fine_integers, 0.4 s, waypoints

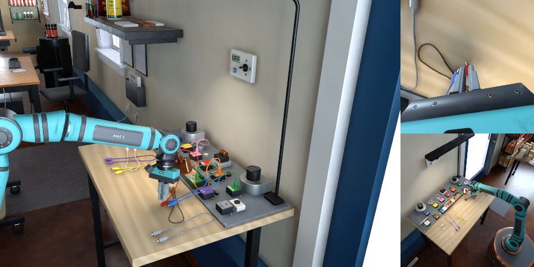R 686 -305 39, -17 -5 -98, -26 97 0, 8. Camera -128 -1201 802, 70 61 -38, 66 -75 2
68578,-30533,3910,3870,-29364,401,811

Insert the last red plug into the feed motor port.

66696,-31030,1970,3764,-29455,380,906
